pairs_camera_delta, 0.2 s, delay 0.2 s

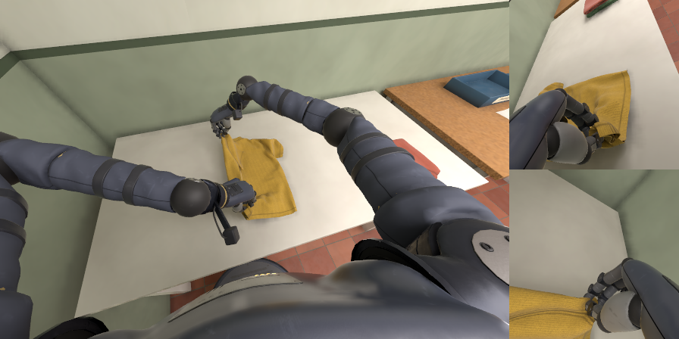R -128 -143 696, 0 57 82, -99 -9 6, 0, tips 17 48 121, 23 59 126, 4 54 124, -13 51 121, -28 53 109. L -32 117 516, 0 57 82, -76 53 -37, 0, tips 16 -46 122, 21 -61 126, 4 -58 124, -13 -54 121, -28 -56 110. Base. Head -13 55. Camera 598, 0 -57 -82

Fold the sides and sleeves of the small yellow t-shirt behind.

R: position x=-33 y=+24 z=+20 rotation rx=+0.1 ry=+0.0 rz=+0.1 thumb thumb_x=+0 thumb_y=+9 thumb_z=-4 index index_x=-3 index_y=-14 index_z=-5 middle middle_x=+0 middle_y=-2 middle_z=-1 ring ring_x=+0 ring_y=+0 ring_z=+0 little little_x=+0 little_y=+1 little_z=+0 | L: position x=-34 y=+24 z=+18 rotation rx=+0.0 ry=+0.4 rz=+0.7 thumb thumb_x=+0 thumb_y=-9 thumb_z=-4 index index_x=-1 index_y=+13 index_z=-4 middle middle_x=+0 middle_y=+2 middle_z=-1 ring ring_x=+0 ring_y=-1 ring_z=+0 little little_x=+0 little_y=+0 little_z=+0
